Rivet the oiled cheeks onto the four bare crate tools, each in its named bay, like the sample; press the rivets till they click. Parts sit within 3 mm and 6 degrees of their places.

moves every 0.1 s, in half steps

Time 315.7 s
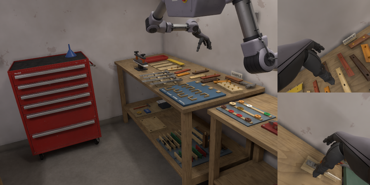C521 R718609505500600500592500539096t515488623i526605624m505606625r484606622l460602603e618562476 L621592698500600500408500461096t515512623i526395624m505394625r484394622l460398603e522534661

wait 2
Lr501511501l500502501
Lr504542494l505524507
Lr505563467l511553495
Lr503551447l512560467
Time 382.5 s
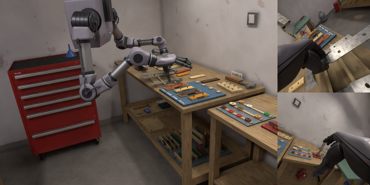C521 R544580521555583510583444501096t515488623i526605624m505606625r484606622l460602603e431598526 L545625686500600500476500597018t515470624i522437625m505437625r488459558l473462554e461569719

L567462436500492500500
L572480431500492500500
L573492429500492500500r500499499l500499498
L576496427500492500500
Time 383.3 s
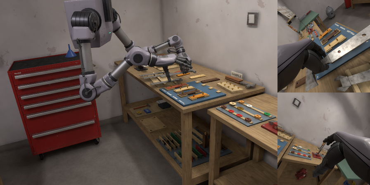C521 R544580521555583510583444501096t515488623i526605624m505606625r484606622l460602603e431598526 L575622656499600500465500594018t515470624i522437625m505437625r488458556l472460551e489586679

L556496445
L541496461501496497500
L522498481
hold
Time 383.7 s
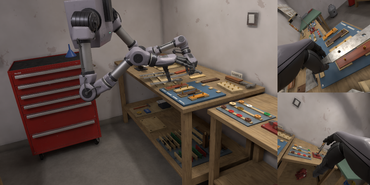C521 R544580521555583510583444501096t515488623i526605624m505606625r484606622l460602603e431598526 L582622649500600501463499593018t515470624i522437625m505437625r488458556l472460551e497584668

hold
hold
hold
hold
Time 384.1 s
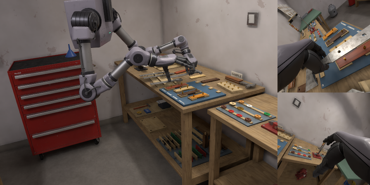C521 R544580521555583510583444501096t515488623i526605624m505606625r484606622l460602603e431598526 L582622649500600501463499593018t515470624i522437625m505437625r488458556l472460551e497584668

hold
hold
L503494501
hold
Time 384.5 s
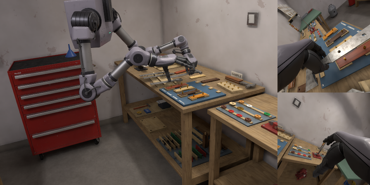C521 R544580521555583510583444501096t515488623i526605624m505606625r484606622l460602603e431598526 L582622650500600501463500593018t515470624i522437625m505437625r488458556l472460551e497584668

hold
L502498499
hold
L502496499
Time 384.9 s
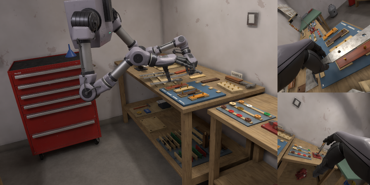C521 R544580521555583510583444501096t515488623i526605624m505606625r484606622l460602603e431598526 L583622649500600501463500593018t515470624i522437625m505437625r488458556l472460551e497584668

hold
hold
hold
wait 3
L500522500500502500500
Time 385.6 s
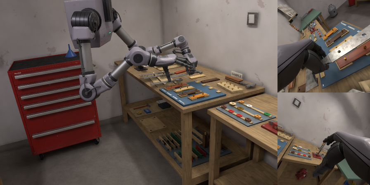C521 R544580521555583510583444501096t515488623i526605624m505606625r484606622l460602603e431598526 L583622649500600501463500593018t515470624i522437625m505437625r488458556l472460551e497584668

L498546501
L496556502499502498500
L497548504499504498500
L499536503
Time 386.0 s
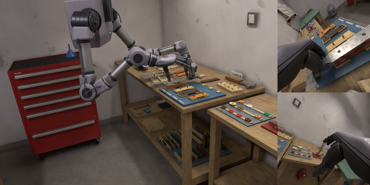C521 R544580521555583510583444501096t515488623i526605624m505606625r484606622l460602603e431598526 L582633650500600500464500593018t515470624i522437625m505437625r488458556l472460551e496585667

L502518499
L502512499
L500514500
L500518500
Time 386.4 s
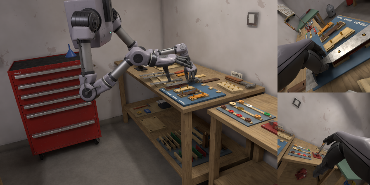C521 R544580521555583510583444501096t515488623i526605624m505606625r484606622l460602603e431598526 L582638650500600500465500594018t515470624i522437625m505437625r488458556l472460551e497585666

L500518500
L503510501
hold
hold
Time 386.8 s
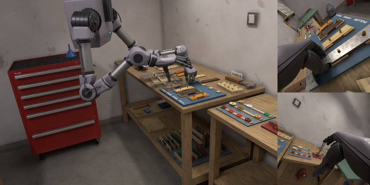C521 R544580521555583510583444501096t515488623i526605624m505606625r484606622l460602603e431598526 L582641650501600500465500594018t515470624i522437625m505437625r488458556l472460551e497585666

L500496500
L500500500t501482494i499509497m500508497l500499500
Lt500494498i500503499m500503499l500499500
Lt500501500i500499500m500499500l500501500
Ll500501500
Li500499500m500499500
Lt500501500i500499500m500499500
Lt500502500i500497500m500497500
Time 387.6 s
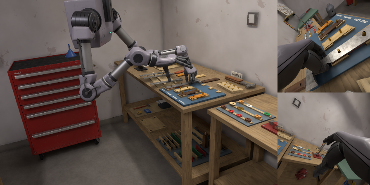C521 R544580521555583510583444501096t515488623i526605624m505606625r484606622l460602603e431598526 L582641650501600500465500594023t515473624i522435625m505435625r488458556l472461551e497585666

Lt500507500i501494500m500494500r500501503l500501502
Lt500506500r500501505l500501504
Lt500504500m500496500r500501506l501502505
Lr500501506l500501505
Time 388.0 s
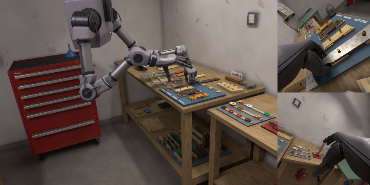C521 R544580521555583510583444501096t515488623i526605624m505606625r484606622l460602603e431598526 L582641650501600500465500594035t515479624i523429625m505429625r488459560l473462555e497585666

Lr500501505l500500504
L500494500l500500503
L498472501
L494448507r500500501l500500501
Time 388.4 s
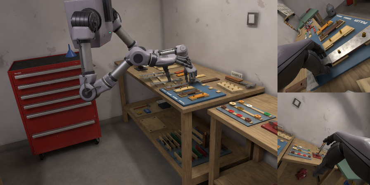C521 R544580521555583510583444501096t515488623i526605624m505606625r484606622l460602603e431598526 L582638650501600500465500594035t515479624i523429625m505428625r489460565l473463559e496585666

L476442533500502500500
L455448563500506500500
L438468584
L432486591499506503500
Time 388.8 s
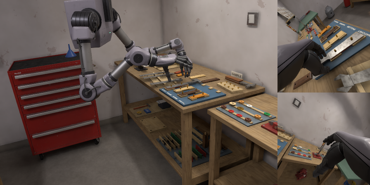C521 R545580521555583510583444501096t515488623i526605624m505606625r484606622l460602603e431598526 L574628661501600500467500594035t515479624i523429625m505428625r489460566l473462559e489586680

L430498592499508503500
L430500592
L430500592500506500500
L430500592500506500500
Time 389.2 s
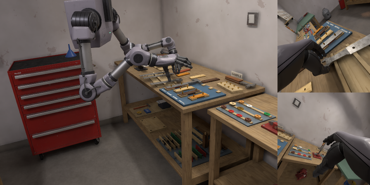C521 R544580521555583510583444501096t515488623i526605624m505606625r484606622l460602603e431598526 L559628680501600500472500596035t515479624i523429625m505428625r489460566l473462559e475581702

L431500594498506501500
L432500591499506503500
L432504591501506502500
L435510588500506500500
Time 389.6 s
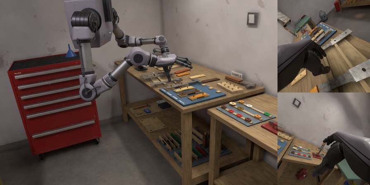C521 R545580521555583510583444501096t515488623i526605624m505606625r484606622l460602603e431598526 L545628699500600501476499597035t515479624i523429625m505428625r489460566l473462559e463564723

L450518568500506500500
L467524542
L482520519
hold
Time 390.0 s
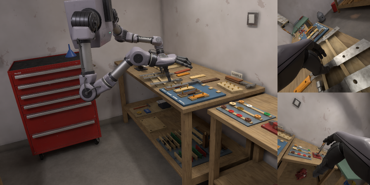C521 R544580521555583510583444501096t515488623i526605624m505606625r484606622l460602603e431598526 L537632710500600500479500598035t515479624i523429625m505428625r489460566l473462559e459556728

hold
hold
hold
hold
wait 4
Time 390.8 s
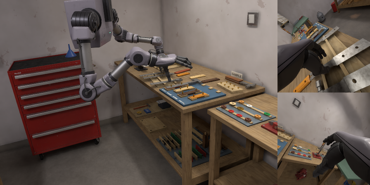C521 R544580521555583510583444501096t515488623i526605624m505606625r484606622l460602603e431598526 L537632710500600501479500598035t515479624i523429625m505428625r489460566l473462559e459557728

L500514500
L498528501
L497534499498500501500
L500534500
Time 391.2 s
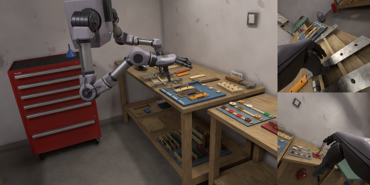C521 R544580521555583510583444501096t515488623i526605624m505606625r484606622l460602603e431598526 L537637710500600500479500598035t515479624i523429625m505428625r489460566l473462559e460561725

L501528502
L500524500
hold
hold
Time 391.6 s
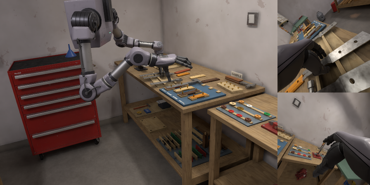C521 R544580521555583510583444501096t515488623i526605624m505606625r484606622l460602603e431598526 L537641710500600500479500598035t515479624i523429625m505428625r489460566l473462559e461566722

L500500500
hold
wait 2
Lt500497500i500503500m500503500
Lt500493500i499507500m500507500
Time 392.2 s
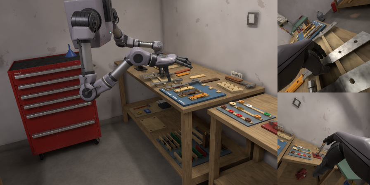C521 R544580521555583510583444501096t515488623i526605624m505606625r484606622l460602603e431598526 L537641710500600500479500598032t515477624i523430625m505430625r489460566l473462559e460566722

Lt500490500i499510500m500510500
Lt500489500i499511500m500511500
Lt500501500i500505500m500505500
Lt501495499i500503499m500502499
Lt502484495i500506497m500505497r500500498l500500498
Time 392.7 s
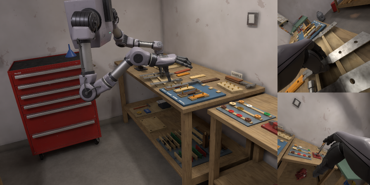C521 R545580521555583510583444501096t515488623i526605624m505606625r484606622l460602603e431598526 L537641710500600500479500598021t515474625i522438626m505438626r489460566l473462559e460565722

Lt503474491i499510496m500509495r500500497
L500492500t503473490i499512496m500510495l500500497
L500476500i499513496m500512495r500500497
L504452498i499514495r500500497l500500498
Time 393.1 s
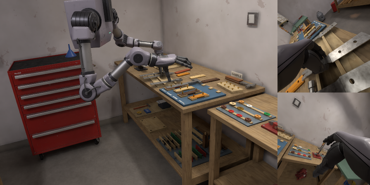C521 R544580521555583510583444501096t515488623i526605624m505606625r484606622l460602603e431598526 L537640710500600500479500598018t515470624i522437626m505437625r489460563l473462556e460564723

L510426493500498500500l500500498
L520416473500496500500r500500497l500500498
L537428447500496500500
L549454426498496501500r500499497l500499498
